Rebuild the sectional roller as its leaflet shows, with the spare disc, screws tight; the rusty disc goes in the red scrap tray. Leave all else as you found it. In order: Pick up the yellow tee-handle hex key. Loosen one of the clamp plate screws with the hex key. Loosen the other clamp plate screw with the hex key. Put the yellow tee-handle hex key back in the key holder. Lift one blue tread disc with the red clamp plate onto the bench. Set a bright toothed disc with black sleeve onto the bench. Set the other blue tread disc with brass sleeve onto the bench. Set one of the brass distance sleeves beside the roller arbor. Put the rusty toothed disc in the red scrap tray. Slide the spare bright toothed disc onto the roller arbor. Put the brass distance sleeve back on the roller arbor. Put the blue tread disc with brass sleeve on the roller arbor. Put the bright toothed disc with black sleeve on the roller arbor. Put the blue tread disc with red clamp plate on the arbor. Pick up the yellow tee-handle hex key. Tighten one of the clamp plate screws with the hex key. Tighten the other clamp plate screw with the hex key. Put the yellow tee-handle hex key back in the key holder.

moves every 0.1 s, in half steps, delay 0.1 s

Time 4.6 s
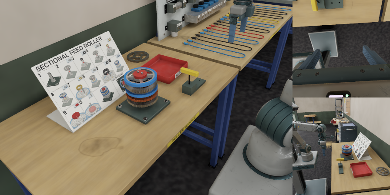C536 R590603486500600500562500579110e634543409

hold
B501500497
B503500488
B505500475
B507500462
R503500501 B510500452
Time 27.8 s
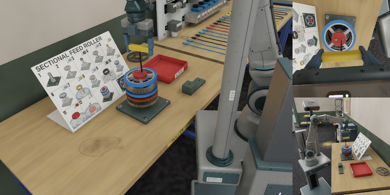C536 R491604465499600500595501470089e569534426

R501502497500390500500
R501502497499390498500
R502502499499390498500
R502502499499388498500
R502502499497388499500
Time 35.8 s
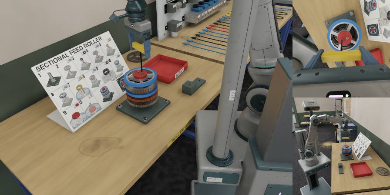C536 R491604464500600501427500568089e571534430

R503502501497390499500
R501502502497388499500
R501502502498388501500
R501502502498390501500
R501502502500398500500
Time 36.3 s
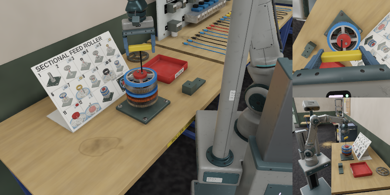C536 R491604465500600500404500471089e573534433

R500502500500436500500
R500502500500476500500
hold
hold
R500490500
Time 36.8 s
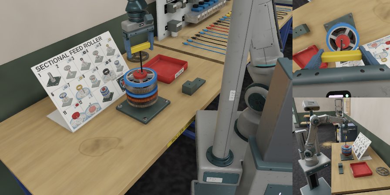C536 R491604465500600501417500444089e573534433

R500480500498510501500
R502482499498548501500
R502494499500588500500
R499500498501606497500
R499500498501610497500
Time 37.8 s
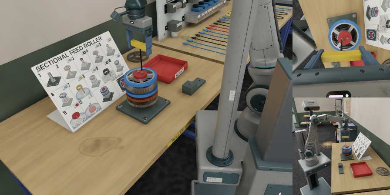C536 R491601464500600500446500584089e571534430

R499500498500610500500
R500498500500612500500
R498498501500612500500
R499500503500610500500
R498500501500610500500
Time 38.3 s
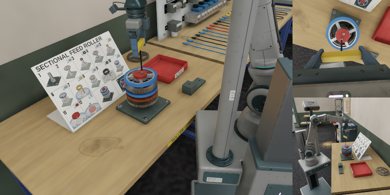C536 R491601464500600500545500589089e570534428

R498500501500610500500
R500498500500610500500
R501500502500610500500
R501500502500610500500
R501500502499610498500
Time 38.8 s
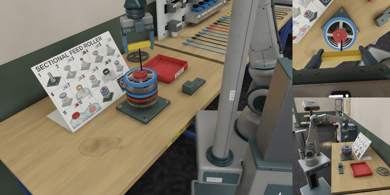C536 R490601465499600500600501506089e570534427

R501498502499610498500
R501498502502612499500
R503500501502612499500
R503502501500610500500
R503502501500608500500
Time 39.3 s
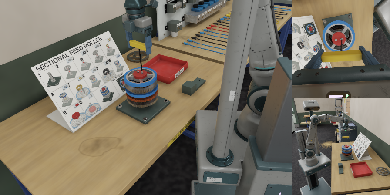C536 R491601465500600500555500417089e569534426

R503502501502594499500
R502504499502574499500
R500504500500544500500
hold
hold
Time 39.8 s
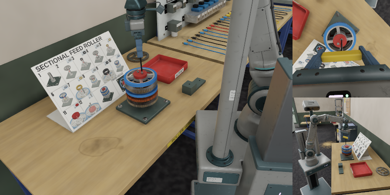C536 R491602465500600500502500400089e569534425

R500498500500500500500
hold
hold
R502502499
R503504501
R501510502
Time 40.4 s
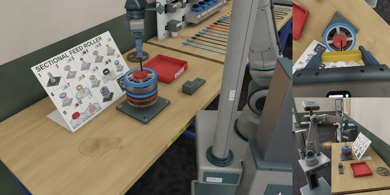C536 R491603465500600500502500400089e569534425

R500512500500496500500
R500510500500468500500e497502495
R500504500500436500500
R498502501500412500500
R498502501500396500500
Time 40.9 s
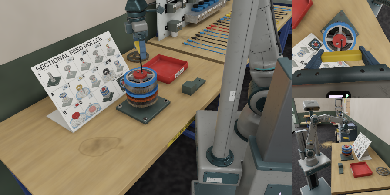C536 R491604465500600500543500409089e568534425

R499502498500390500500
R499502498500388500500
R499502498498388501500
R500504500498390501500
R499504498500390500500
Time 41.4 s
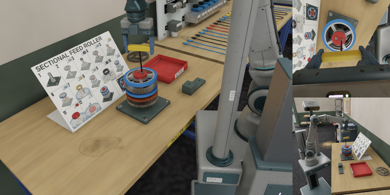C536 R491604465499600500600501491089e569534427

R499504498500388500500
R499504498499388498500
R501502497497390499500
R502504499498390501500
R502504499498388501500
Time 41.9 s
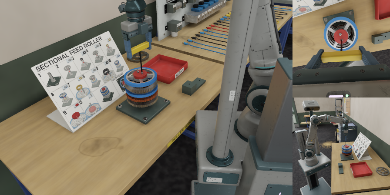C536 R491604465500600500558500581089e570534429

R502504499500388500500
R502504499500388500500
R502504499500390500500e500500500
R502504499500390500500
R502504499500388500500
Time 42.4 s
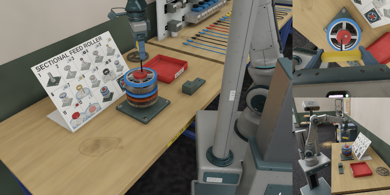C536 R491604464500600500459500591089e571534430

R503504501499388498500
R503504501499390498500
R503504501500390500500
R504504502498388501500
R502504503497388499500
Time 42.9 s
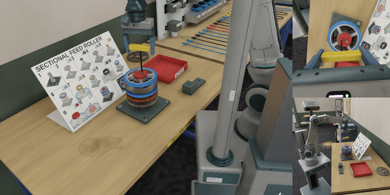C536 R491604464499600500401499510089e572534432

R501504502499390498500
R501504502500398500500
R501504502500436500500
R501504502500476500500
hold
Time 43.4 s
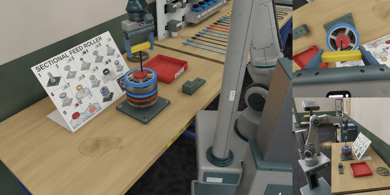C536 R491604465500600500418500443089e573534434

hold
R500492500
R500480500499508498500
R502482499500546500500
R500494500500588500500
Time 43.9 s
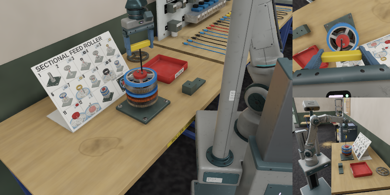C536 R491601465500600500410500456089e573534433

R499500498500608500500
R499500498501610497500
R501498497501610497500
R499500498500610500500
R499500498500610500500
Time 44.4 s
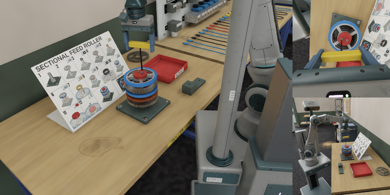C536 R491601464500600500416500554089e572534431

R500500500500610500500
R498498501502610499500e494498487
R499498498502610499500
R499500498500610500500
R499500503500612500500
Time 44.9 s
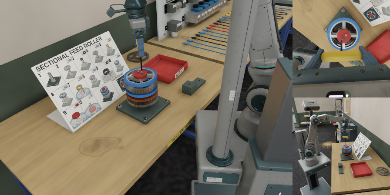C536 R491601464500600500504500600089e571534429

R499498503500612500500
R498500501500610500500
R498500501500610500500
R498500501500610500500
R501500502500610500500
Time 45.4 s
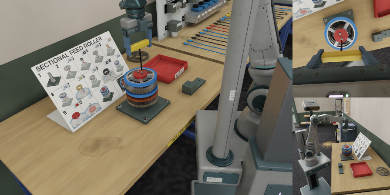C536 R490601465500600500588500547089e570534428

R501500502500610500500
R501498502500610500500
R501498502502610499500
R501500502500610500500
R503500501500612500500
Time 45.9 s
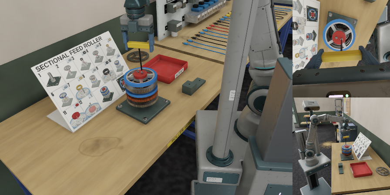C536 R491601465500600500579500439089e569534427

R503500501500612500500
R502502499500608500500
R502504499500594500500
R503504501502574499500
R503502501502542499500
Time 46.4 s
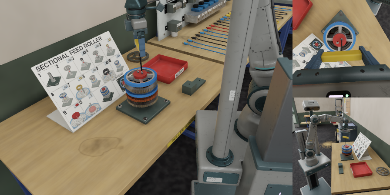C536 R491602465500600500511500401089e569534425

R501500502500516500500
hold
R500500500
hold
R502502499
R502504499
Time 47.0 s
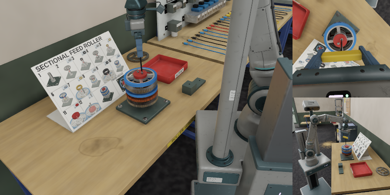C536 R491602465500600500504500400089e569534425

R501510497
R499514498500496500500
R500508500500470500500
R500504500499438498500e494502499
R498504501497412499500
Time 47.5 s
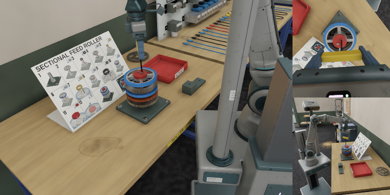C536 R491604465500600501526501404089e569534425

R497504499500396500500
R499504498500390500500
R499504498498388501500
R499504498497388499500
R499504498499388498500
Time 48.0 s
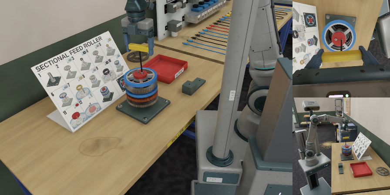C536 R491604465500600500596501471089e569534427

R498504497500388500500
R501504497498388501500
R501504497497388499500
R501504497499388498500
R501504497499388498500
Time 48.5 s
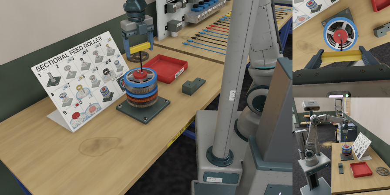C536 R490604465500600501574500568089e570534429

R501504497497388499500
R502504499497388499500
R503504498498388501500
R503504498498388501500e502500499
R503504498500388500500
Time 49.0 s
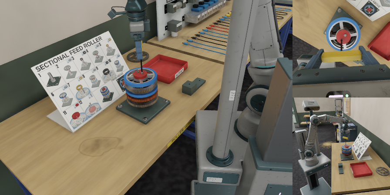C536 R491604464499600500469500595089e571534430

R502504499499388498500
R502504499499388498500
R503504501499388498500
R503504501500388500500
R503504501497388499500
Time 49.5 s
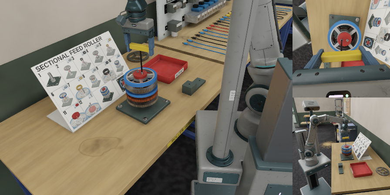C536 R491604464500600501405500531089e572534431

R503504501497388499500
R501504502499388498500
R501504502500396500500
R501504502500434500500
hold
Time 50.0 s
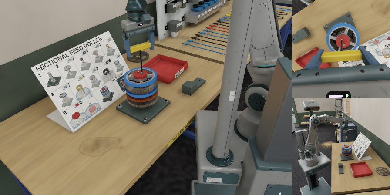C536 R491604465500600500417500445089e573534433

R500504500499496498500
hold
hold
R502492499
R502482499500506500500
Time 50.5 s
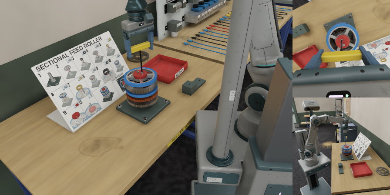C536 R491603465500600500418500443089e573534434

R502482499500546500500
R499492498500588500500
R499500498500606500500
R501500497500610500500
R501500497499610498500
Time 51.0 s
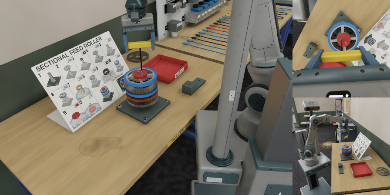C536 R491601464500600500401500515089e573534432

R499500498499610498500
R497500499502610499500
R500498500502610499500
R500498500500610500500
R498500501500610500500
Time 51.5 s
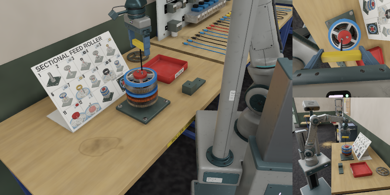C536 R491601464500600500472500596089e572534430

R497500499500610500500
R497500499500610500500
R500498500500610500500e493500488
R501498502500612500500
R498500501500612500500
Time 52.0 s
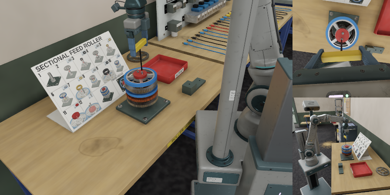C536 R491601464500600500561500579089e571534428

R499500503499610498500
R499500503499610498500
R501500502502610499500
R503500501502610499500
R501500502500610500500
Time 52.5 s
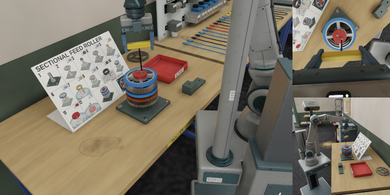C536 R491601465500600500599500487089e569534427

R501500502500610500500
R503500501500610500500
R503500501502612499500
R503502501502608499500
R500504500500594500500
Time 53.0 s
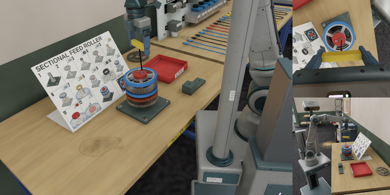C536 R491601465500600500540500408089e569534426

R502502499500576500500
R502502499500544500500
hold
hold
hold
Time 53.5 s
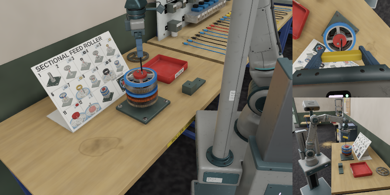C536 R491602465500600500505500400089e569534425

R501500502
R499502503
R501508502500502500500
R500512500500498500500
R500510500500482500500
R500504500500460500500
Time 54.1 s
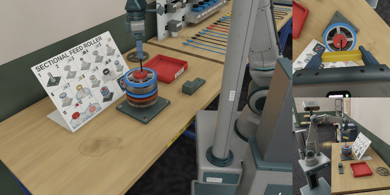C536 R491604465500600500510500400089e569534426

R500502500500430500500
R498502501500404500500
R498502501500390500500
R500502500500388500500
R499502498498390501500
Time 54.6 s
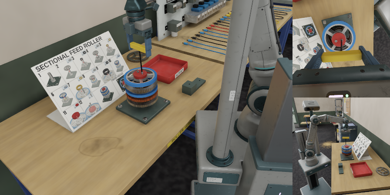C536 R491603465500600500582500443089e569534427

R499502498498390501500e500500500
R499502498500388500500
R499502498500388500500
R501502497498390501500
R501502497498390501500
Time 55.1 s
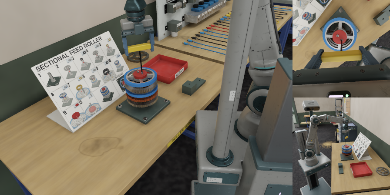C536 R490603465500600500591500542089e570534428

R501502497500390500500
R501502497500390500500
R502502499500388500500
R502502499498388501500
R502502499498390501500
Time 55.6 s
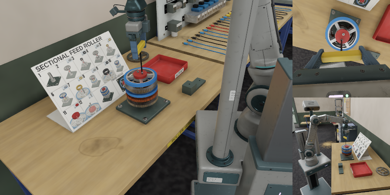C536 R491603464500600500509500600089e571534430

R502502499500390500500
R502502499500390500500
R503502501500390500500
R503502501500390500500
R503502501500388500500
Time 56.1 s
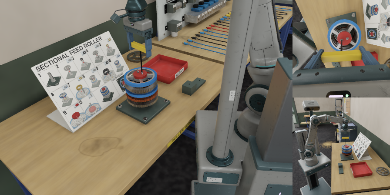C536 R491603464500600500419500559089e572534432

R503502501500388500500e499500503
R501502502500390500500
R501502502500390500500
R502502503499390498500
R501502502500390500500
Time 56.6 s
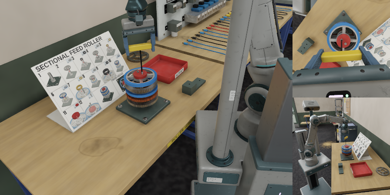C536 R491603465500600500409500459089e573534433

R501502502500398500500
R501502502500436500500
R501502502499476498500
hold
hold
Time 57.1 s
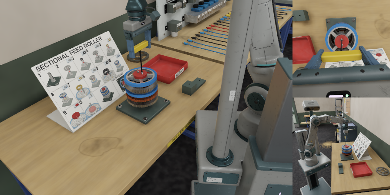C536 R491603465500600500440500420089e573535435

R500490500
R500480500500510500500
R502482499500548500500
R502494499502588499500
R499500498502606499500
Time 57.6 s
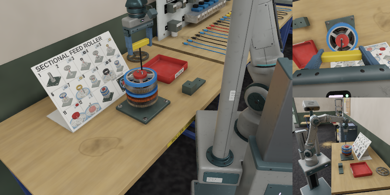C536 R491601465500600500416500446089e573534434

R501502497500606500500
R502504499500592500500
R500504500500572500500
R500504500500542500500
hold
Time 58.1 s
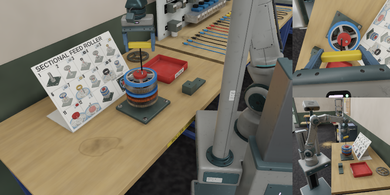C536 R491602465500600500401500517089e573534432

hold
hold
R499500498
R499502498
R499508498
R500514500500496500500
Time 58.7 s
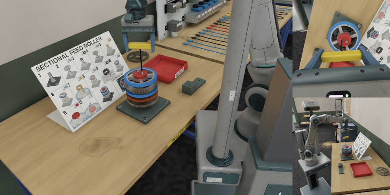C536 R491602464500600500401500517089e573534432

R500510500500478500500
R501504502500456500500
R501502502500446500500
R499502503500448500500
R499502503500468500500
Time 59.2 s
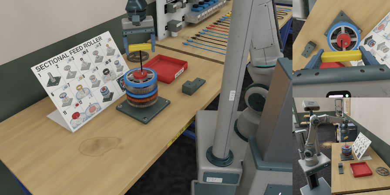C536 R491603465500600500402500481089e573534433

R500502500500488500500
hold
hold
hold
R500484500
